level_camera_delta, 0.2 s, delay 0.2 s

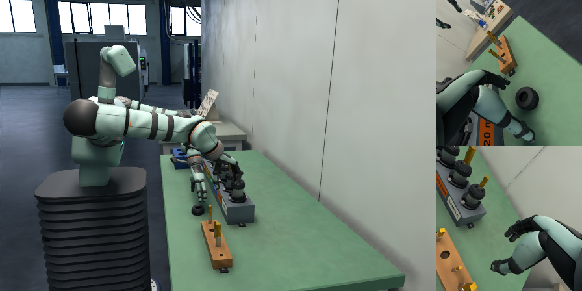R 27 360 884, 1 100 1, 86 -1 52, 47, tips 13 9 105, 20 69 105, 6 69 105. L -79 509 1137, -1 100 1, -44 -1 90, 81, tips 13 10 103, 20 -89 104, 5 -90 105. Camera 576, 0 26 97, 100 -1 0

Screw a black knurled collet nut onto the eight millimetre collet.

R480579453500500501500t500500500 L504522473499504499499t500500500i500500500m500500500
